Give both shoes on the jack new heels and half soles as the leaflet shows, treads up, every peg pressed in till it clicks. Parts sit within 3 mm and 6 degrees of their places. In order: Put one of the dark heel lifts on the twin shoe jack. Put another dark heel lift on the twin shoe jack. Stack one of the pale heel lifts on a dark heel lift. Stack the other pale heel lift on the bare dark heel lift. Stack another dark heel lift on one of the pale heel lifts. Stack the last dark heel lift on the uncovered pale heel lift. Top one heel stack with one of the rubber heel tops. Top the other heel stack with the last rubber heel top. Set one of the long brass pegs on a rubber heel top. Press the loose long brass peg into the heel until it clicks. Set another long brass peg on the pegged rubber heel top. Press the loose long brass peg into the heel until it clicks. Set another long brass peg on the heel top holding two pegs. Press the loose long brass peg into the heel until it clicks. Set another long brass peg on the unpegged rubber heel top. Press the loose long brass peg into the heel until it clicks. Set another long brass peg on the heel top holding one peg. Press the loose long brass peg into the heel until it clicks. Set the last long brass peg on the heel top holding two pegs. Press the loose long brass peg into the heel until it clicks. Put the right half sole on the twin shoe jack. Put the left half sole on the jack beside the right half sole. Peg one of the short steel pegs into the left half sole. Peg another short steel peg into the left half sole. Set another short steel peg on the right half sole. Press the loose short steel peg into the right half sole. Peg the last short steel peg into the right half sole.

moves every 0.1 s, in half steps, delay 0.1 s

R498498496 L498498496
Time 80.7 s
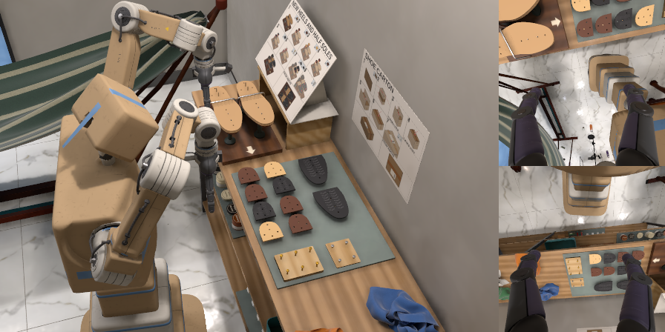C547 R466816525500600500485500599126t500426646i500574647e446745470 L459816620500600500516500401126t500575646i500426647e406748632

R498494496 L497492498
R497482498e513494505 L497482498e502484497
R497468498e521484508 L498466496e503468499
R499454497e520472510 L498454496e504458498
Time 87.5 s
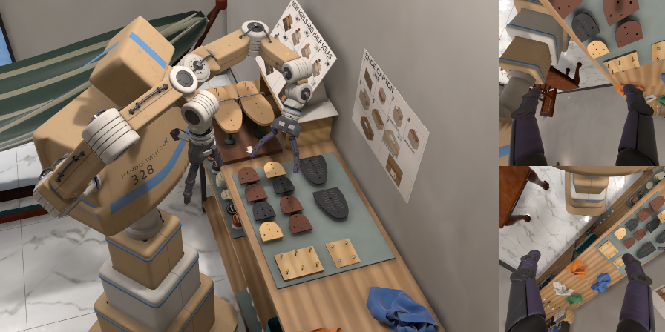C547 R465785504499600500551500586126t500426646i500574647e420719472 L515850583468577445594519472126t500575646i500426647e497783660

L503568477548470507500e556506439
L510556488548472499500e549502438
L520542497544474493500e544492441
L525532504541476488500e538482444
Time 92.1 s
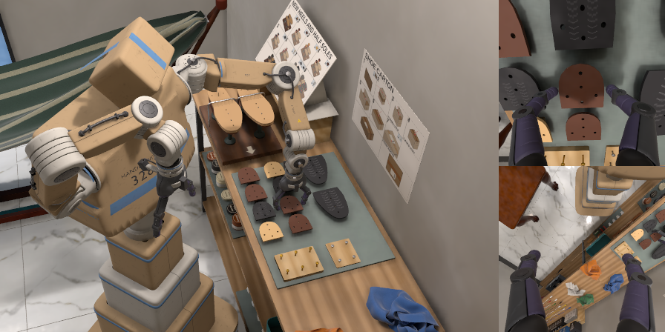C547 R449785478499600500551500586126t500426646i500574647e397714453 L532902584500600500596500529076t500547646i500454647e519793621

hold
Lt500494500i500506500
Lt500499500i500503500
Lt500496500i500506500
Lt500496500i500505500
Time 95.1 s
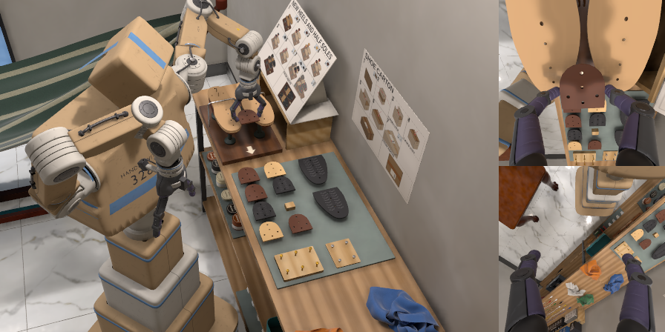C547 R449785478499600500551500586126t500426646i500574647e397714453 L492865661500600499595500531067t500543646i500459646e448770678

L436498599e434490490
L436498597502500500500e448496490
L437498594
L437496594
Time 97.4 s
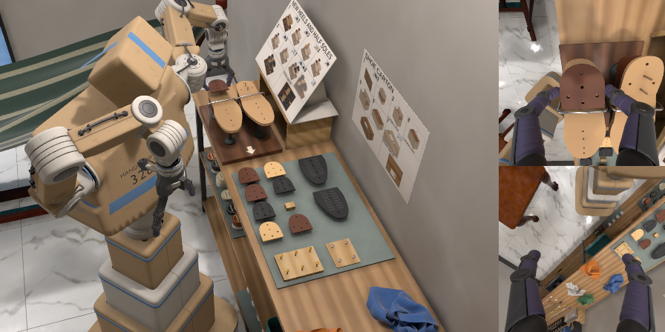C547 R449785478499600500551500586126t500426646i500574647e397714453 L465868706500600500595500531067t500543646i500459646e431767675

L493506497502500500500
L496506499
L498508498
L498508498
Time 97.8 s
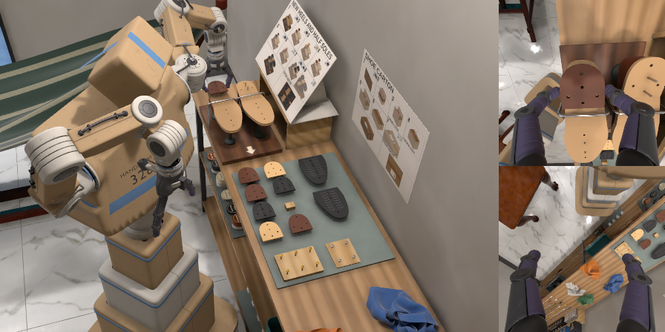C547 R449785478499600500551500586126t500426646i500574647e397714453 L464870706500600501595500531067t500543646i500459646e431768675

L498508498
L498508498e496514501
L500508498
L500508498
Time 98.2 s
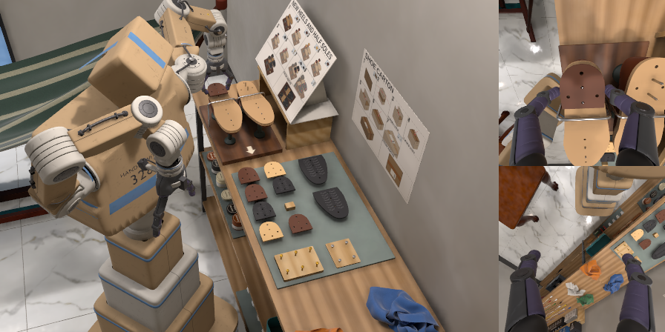C547 R449785478499600500551500586126t500426646i500574647e397714453 L464872706500600501595500531067t500543646i500459646e431770675

L498508498
L498508498
L498508500
L498506500
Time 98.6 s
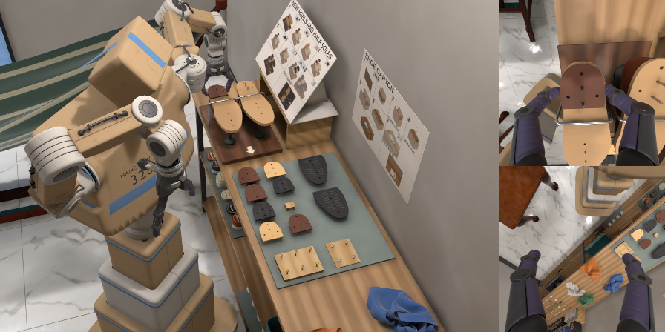C547 R449785478499600500551500586126t500426646i500574647e397714453 L464875706500600501595500531067t500543646i500459646e431772675

L498496498
hold
hold
hold
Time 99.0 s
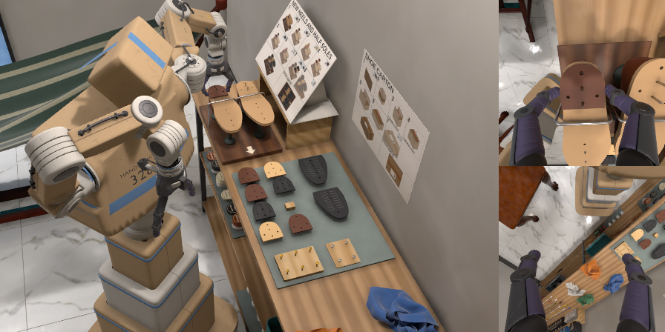C547 R449785478499600500551500586126t500426646i500574647e397714453 L464875706500600501595500531068t500543646i500459646e431772675

hold
hold
R479498465 Lt500497500i500504500
R457498432 Lt500499500i500501500
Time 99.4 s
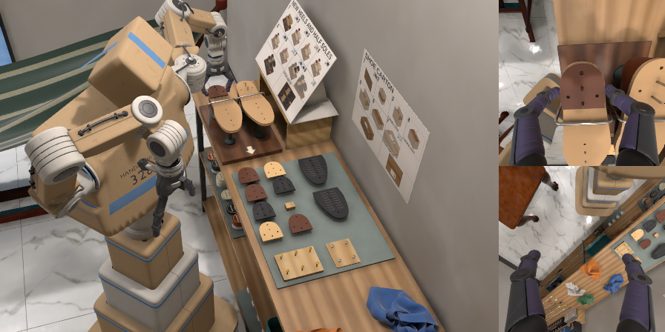C547 R448785477499600500551500586126t500426646i500574647e397714453 L464875706500600501595500531068t500543646i500459646e431772675

R447498415 Lt500502500i500499500
R450498421 L500492498t500504500i500497500
R468498452 L500472500i500496500
L503452495i500496500
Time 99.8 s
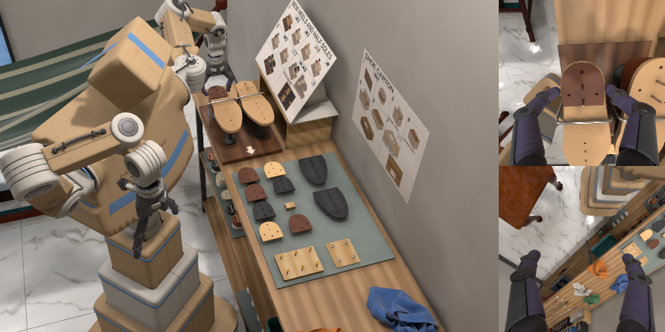C547 R439785461500600501551499586126t500426646i500574647e386717444 L464874706500600501595500531072t500546646i500457646e431771675

L519454467t500500499
L537466436t500499500
L550480416
L556490404e511504504
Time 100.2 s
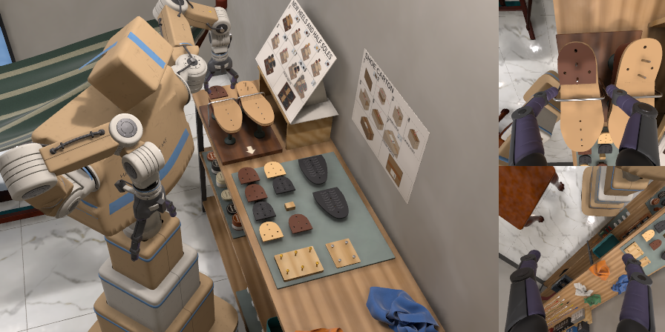C547 R438785461499600500551500586126t500426646i500574647e385717444 L469866697500600502595500531076t500546646i500454646e430765674

L560496402e524512509
L560498402e542514512
L562500400e555514514
Re497496505 L560498400e564514511
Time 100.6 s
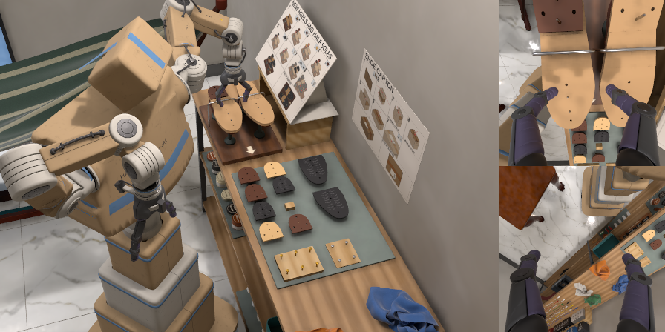C547 R438785461499600500551500586126t500426646i500574647e385717444 L482865677500600502595500531075t500546646i500454646e435767676

L558498402498502500500e576516509
L556498403e584516506
L552506401e593520500
L543516398498500500500
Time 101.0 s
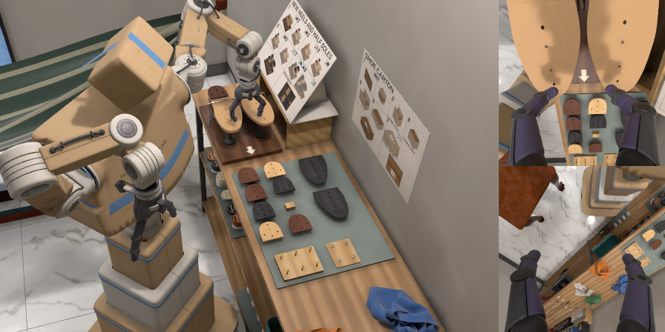C547 R438785461499600500551500586126t500426646i500574647e385716445 L495866656500600502595500530075t500546646i500454646e451770678

L528534403
L510550405
R496498499 L493566412
L480572422498500498500
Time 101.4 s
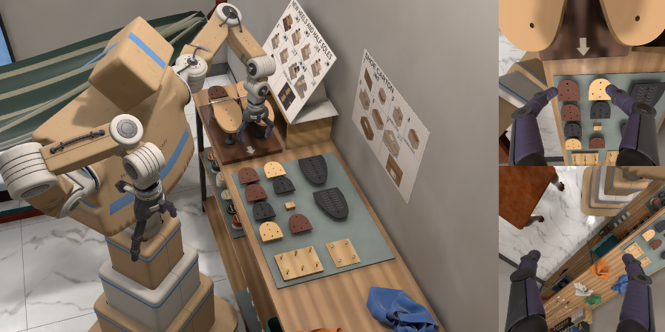C547 R439785460499600500551500586126t500426646i500574647e385716445 L500875636500600501595500530075t500546646i500454646e473776674

L473578427
L472574435
L479552453
L488524475
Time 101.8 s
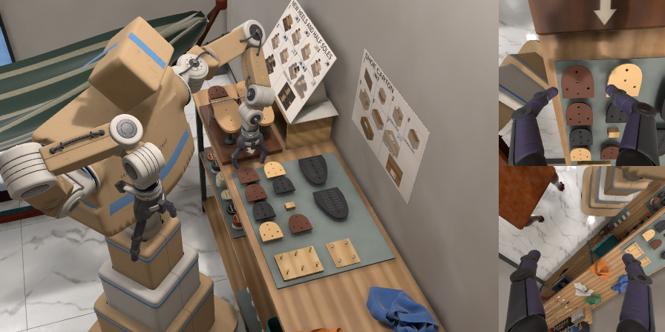C547 R439785460499600500551500586126t500426646i500574647e384716445 L496891621500600501595500530075t500546646i500454646e492784664

L493508491
hold
hold
hold
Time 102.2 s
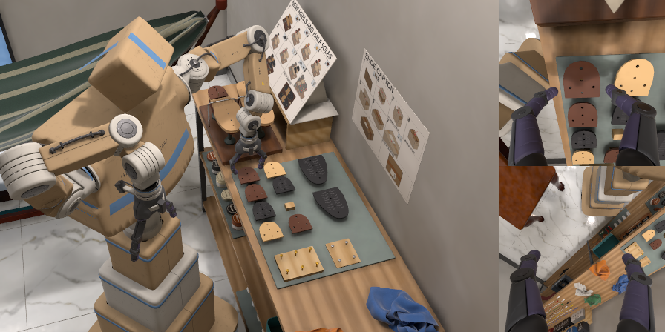C547 R438785460499600500551500586126t500426646i500574647e384716445 L495893619500600500595500530075t500546646i500454646e496786661

L500496498
hold
L498506498
L498524498500502500500
L498536498
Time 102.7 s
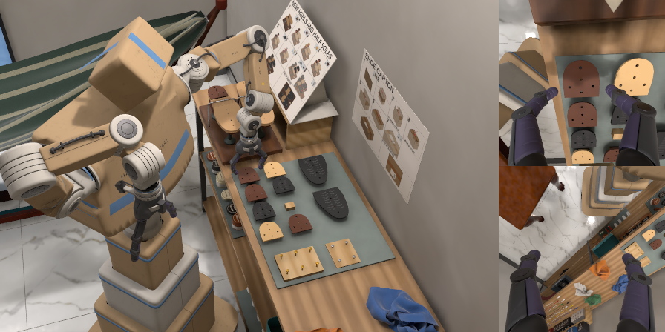C547 R438785460499600500551500586126t500426646i500574647e384716445 L495894619500600500595500530075t500546646i500454646e496787660

L498536498498502500500
L498524500
L498508500500500500500
hold
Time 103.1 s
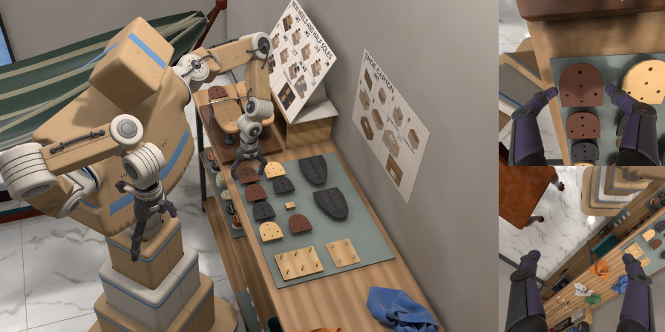C547 R439785460499600500551500586126t500426646i500574647e384716445 L495901619500600500596500529075t500546646i500454646e498790658

hold
hold
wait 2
L496496501
L494496501
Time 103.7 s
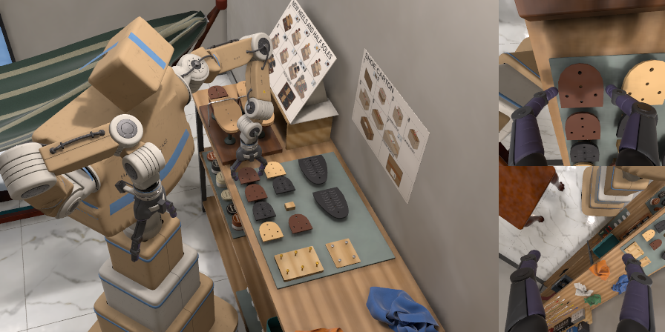C547 R439785460499600500551500586126t500426646i500574647e384716445 L495901619500600500596500529075t500546646i500454646e498790657

hold
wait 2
Lt500490500i500506501
hold
Lt500495500
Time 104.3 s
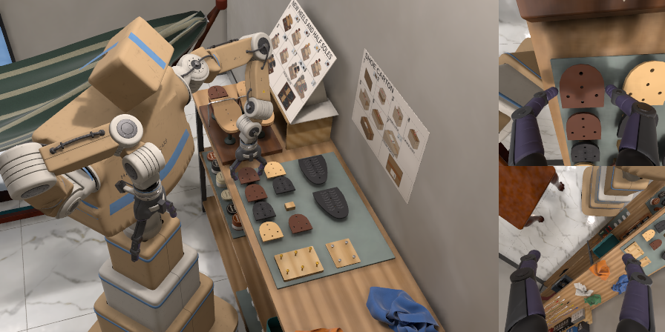C547 R439785460499600500551500586126t500426646i500574647e384716445 L495901619500600500596500529072t500544646i500455646e498790658

Lt500500499i500505500
Lt500498499i500508499
hold
Lt500496500
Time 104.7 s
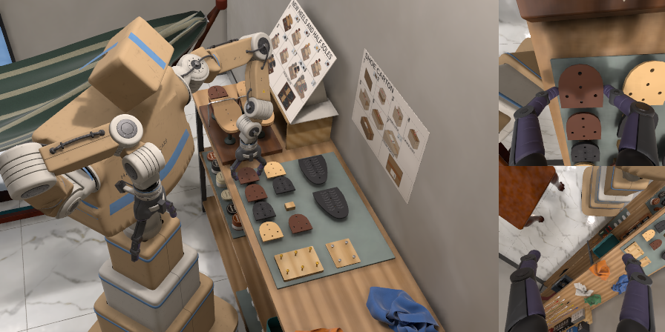C547 R438785460499600500551500586126t500426646i500574647e384716445 L495901619500600500596500529068t500542646i500457647e498790658

Lt500495500i500505500
L498484498
L498460498
L498442500
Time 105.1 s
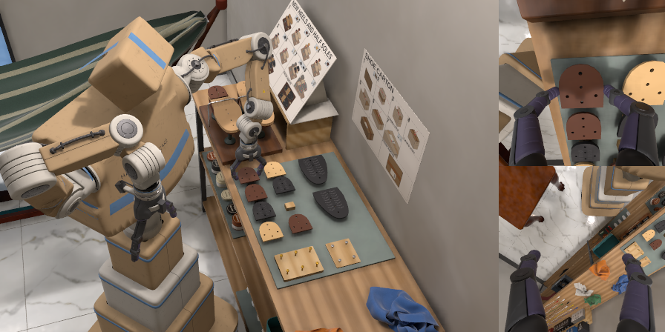C547 R439785460499600500551500586126t500426646i500574647e384716445 L495900619500600500596500529067t500541646i500457647e498790658

L496436501
L499434506
L505430517
L514426540
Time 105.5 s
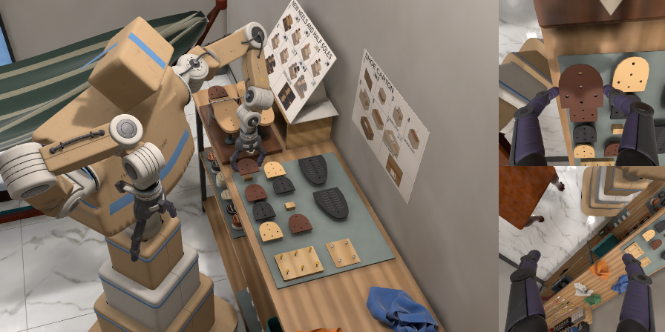C547 R438785460499600500551500586126t500426646i500574647e384716445 L495888620500600500596500529067t500541646i500457647e493784663

L522428567e414468549
L525434587e402476549
L522442594
L515450601500498500500e417472525
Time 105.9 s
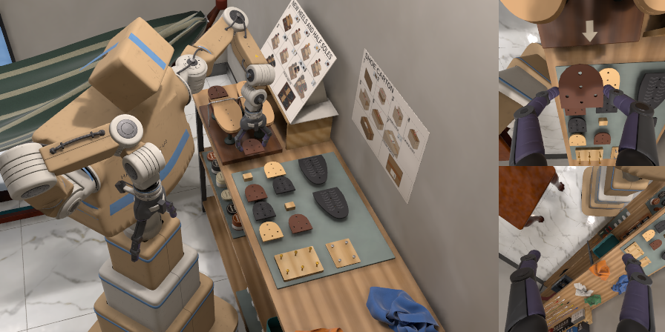C547 R438785460499600500551500586126t500426646i500574647e384717445 L499874632500600500596500529067t500541646i500457647e476778673

L506462608e427468515
L497474614e435470510
L489486615e440480507
L483494614e452488503
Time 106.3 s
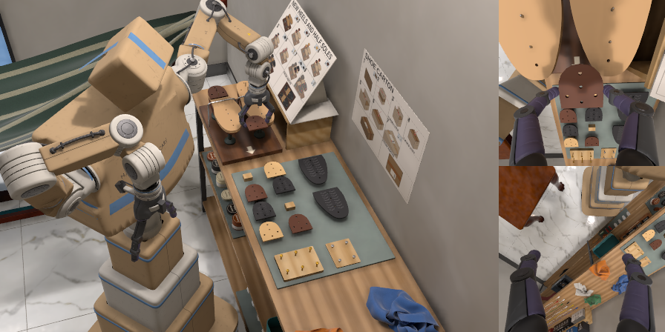C547 R439785460499600500551500586126t500426646i500574647e385716445 L501866655499600499595501530067t500541646i500457647e460771677

L481496614e464490501
L483496612e480490499
L481496612504498499500e490492500
L479496614
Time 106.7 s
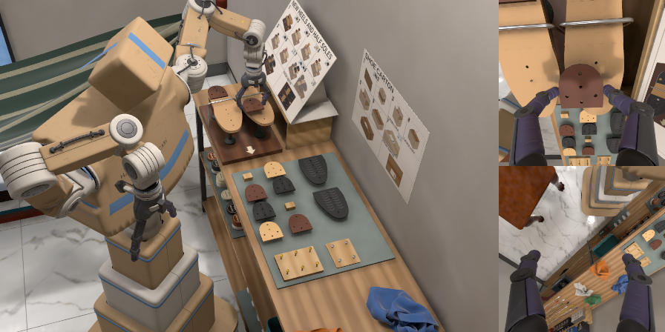C547 R438785460499600500551500586126t500426646i500574647e385717445 L498865679499600498595501530067t500541646i500457647e452769677

L481496614
L481500612
L480504610
L485508585
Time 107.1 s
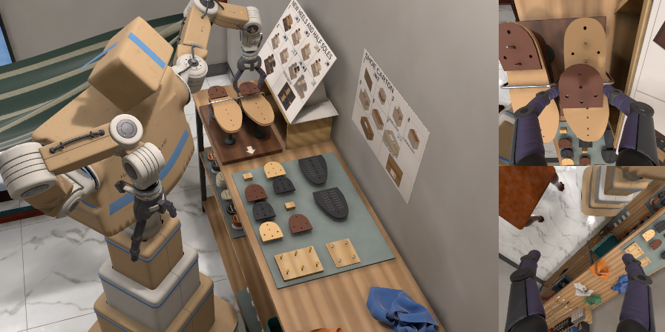C547 R438785460499600500551500586126t500426646i500574647e385717445 L495866703500600499595501531067t500541646i500457647e455768677

L489512550
L494510517
hold
hold
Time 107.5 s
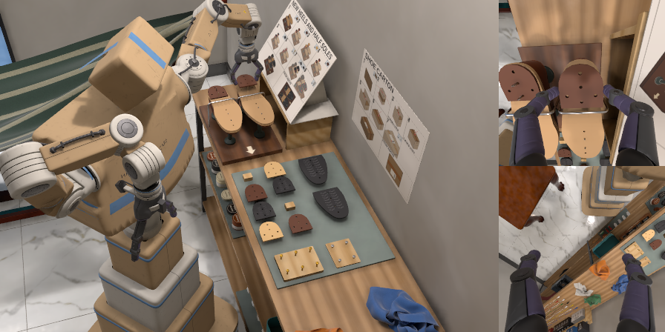C547 R439785461499600500551500586126t500426646i500574647e384717445 L493868715500600499595501531067t500541646i500457647e462772677

L498498498
hold
hold
L498498498
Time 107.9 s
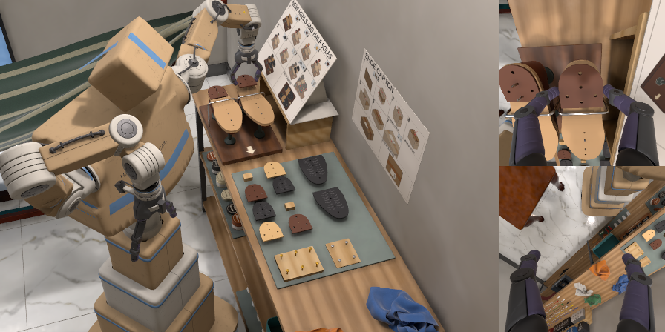C547 R438785460499600500551500586126t500426646i500574647e384717445 L493868715500600500595500531067t500541646i500457647e462772677

L500502498
L500504500
L500506500
L498508498
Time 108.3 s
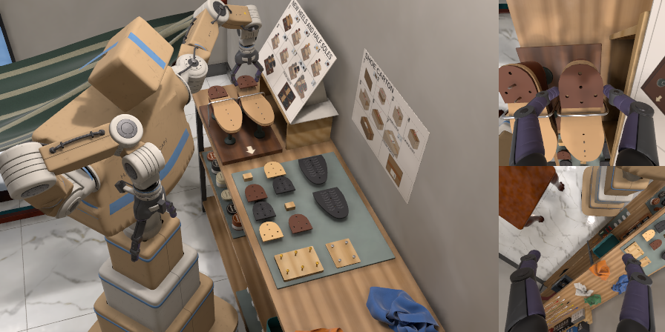C547 R438785460499600500551500586126t500426646i500574647e384717445 L493870716500600500595500531067t500541646i500457647e462772677

L498508498
L498508498
L498508498
L498508498
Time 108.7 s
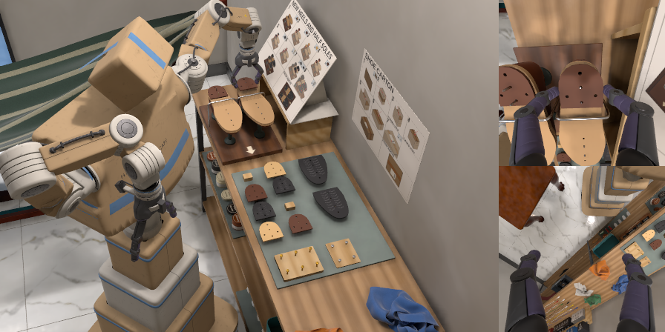C547 R438785460499600500551500586126t500426646i500574647e384717445 L493872715500600500595500531067t500541646i500457647e463774677

L496508499
L496508499
L498508498
L498506498
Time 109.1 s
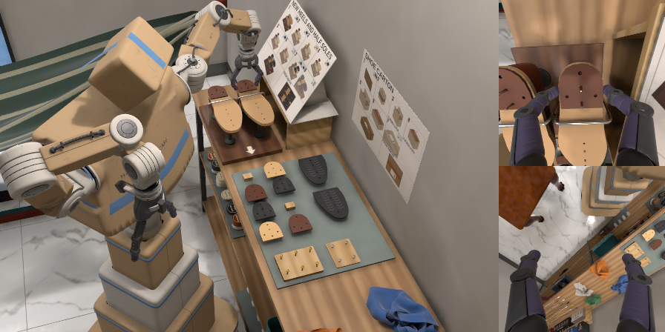C547 R438785460499600500551500586126t500426646i500574647e384717445 L493875716500600500595500531067t500541646i500457647e463775677

L498496498
hold
hold
hold
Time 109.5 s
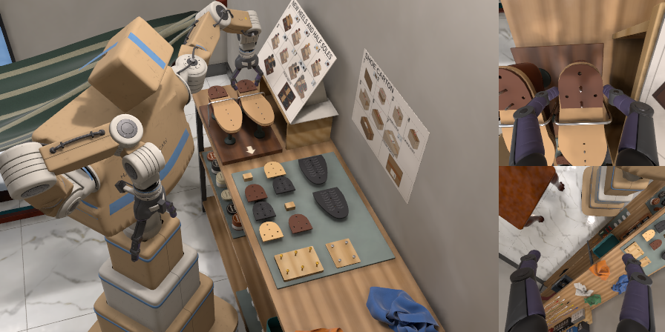C547 R439785461499600500551500586126t500426646i500574647e385717445 L493875716499600500595501531068t500541646i500457647e464775676

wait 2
Lt500498500i500505500
L498496498500498500500t500499500i500501500
Lt500501500i500499500
L498498500500500500500t500503500i500496500
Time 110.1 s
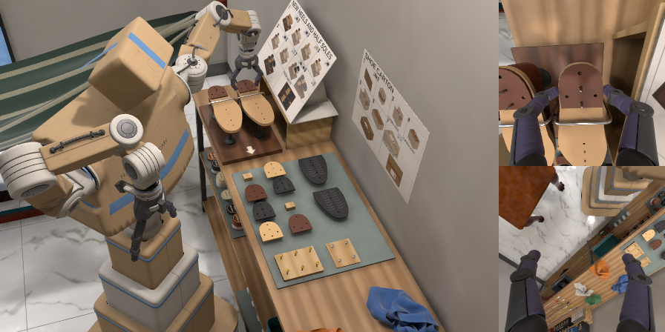C547 R438785460499600500551500586126t500426646i500574647e385717445 L493874715499600500595501531068t500541646i500456647e464775676

Lt500503500
L498496498
Lt500503500
Li500501500
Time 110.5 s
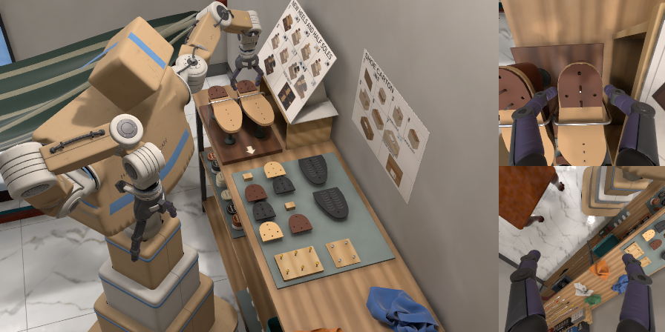C547 R439785460499600500551500586126t500426646i500574647e385717445 L493875716499600500595501531075t500544646i500453647e464776676

L498492498
L498470498
L499452490
L502452461
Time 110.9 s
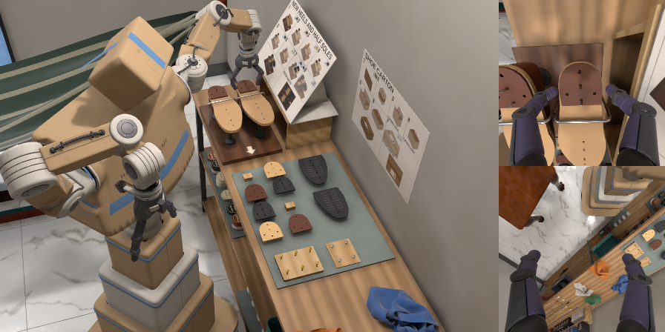C547 R439785460499600500551500586126t500426646i500574647e384717445 L493872715499600500595501531076t500546646i500454647e463774676

L507466428
L512480403
L512492391
L513498387e474502502
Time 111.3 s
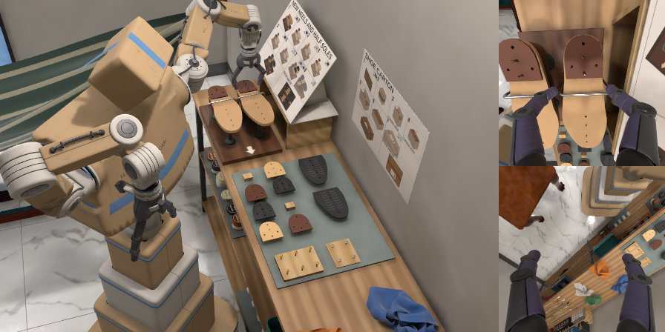C547 R438785460499600500551500586126t500426646i500574647e385717445 L495865703499600501595500531076t500546646i500454647e455767677

L515498388e490508501
L515498386e502512502
L513498387e514512502
L513498385498502500500e528512500
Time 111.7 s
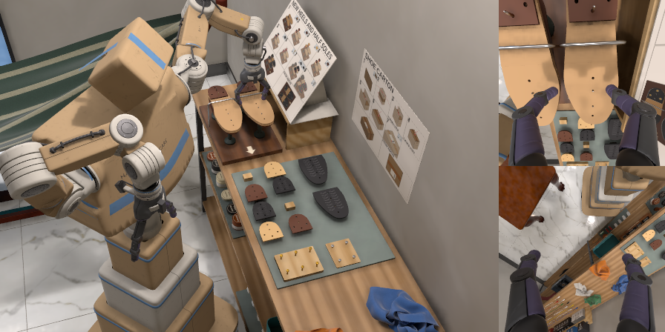C547 R438785460499600500551500586126t500426646i500574647e385717445 L498865679499600501595500531076t500546646i500454647e452768677

L515500386e546514497
L518506390e558522495
L523516395e575522489
L527534401e590526480
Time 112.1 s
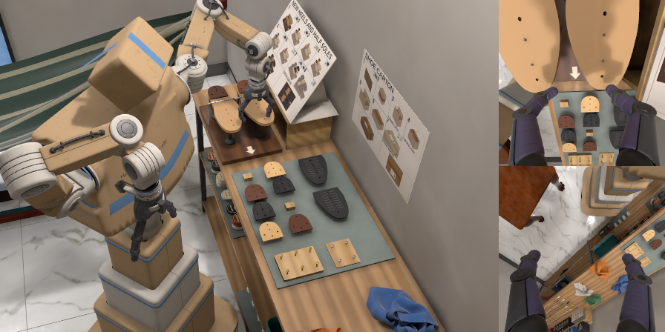C547 R438785460499600500551500586126t500426646i500574647e385717445 L502866656500600501595500530076t500546646i500454647e460771677

L533550412
L539566423
L543574437
L544578445
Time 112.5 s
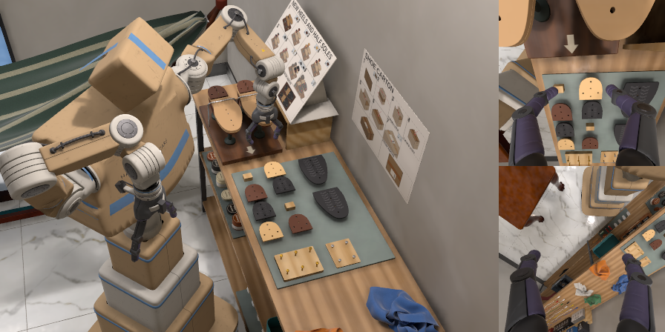C547 R439785460499600500551500586126t500426646i500574647e385717445 L509877637499600501595501530076t500546646i500454647e481778671

L540574454
L526550470
L512524484
hold
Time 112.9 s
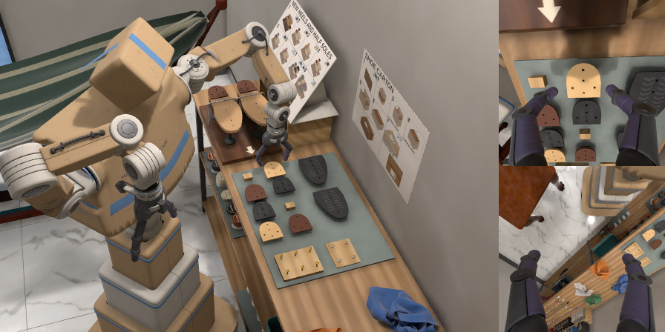C547 R439785460499600500551500586126t500426646i500574647e384717445 L518892627499600501595501530076t500546646i500454647e496785661

L500498500500502498500
hold
hold
L496516499
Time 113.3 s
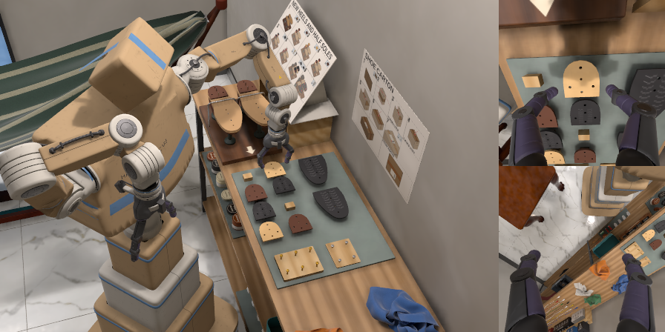C547 R438785460499600500551500586126t500426646i500574647e384717445 L519893627500600500596500529076t500546646i500454647e497786660

L496534499
L498538498500500498500
L498530500
L496516501
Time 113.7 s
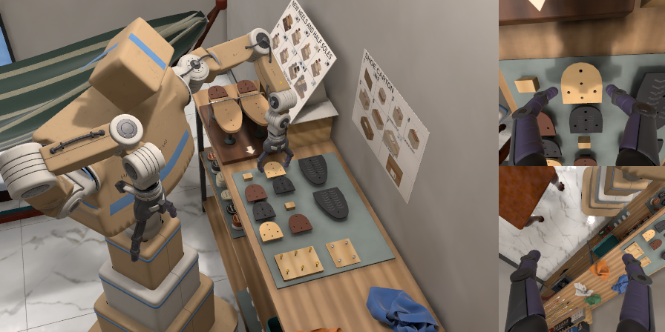C547 R439785460499600500551500586126t500426646i500574647e384717445 L519899626500600500596500530076t500546646i500454647e499788658

hold
hold
hold
Lt500495500i500506500
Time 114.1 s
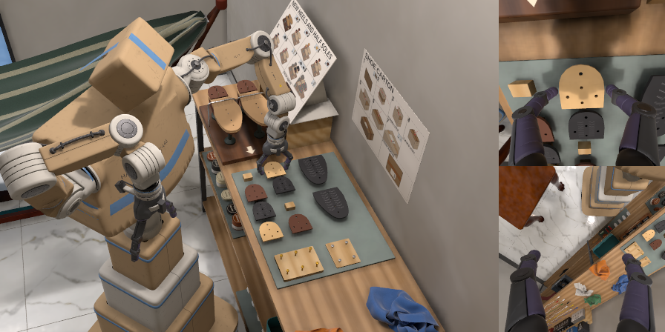C547 R438785460499600500551500586126t500426646i500574647e384717445 L518902627500600500596500530076t500546646i500454647e499790657

Lt500499500i500503500
Lt500496500i500506500
Lt500495500i500505500
hold
Lt500498500
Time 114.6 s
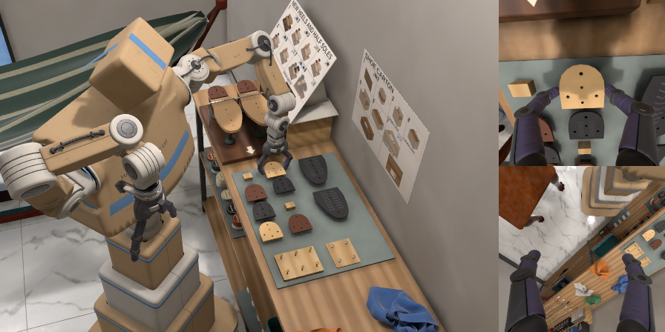C547 R439785460499600500551500586126t500426646i500574647e384717445 L518902627500600500596500530068t500542646i500458647e499790657

Lt500498500i500507500
Lt500497499
L498494498
L498474498t500495499
L498452498
